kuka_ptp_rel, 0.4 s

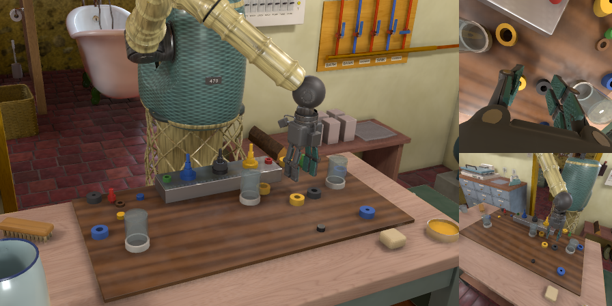R joints 125 4 44 93 -48 -54 45, 742 93 88, 0 0 -100, -24 97 0, 54. Torso joints 623. Camera 1878 -522 731, -85 30 -42, 32 95 3

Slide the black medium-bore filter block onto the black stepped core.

PTP_REL {A1 -3.62, A2 -3.06, A3 0.91, A4 -5.17, A5 -0.66, A6 -0.54, A7 -1.06}
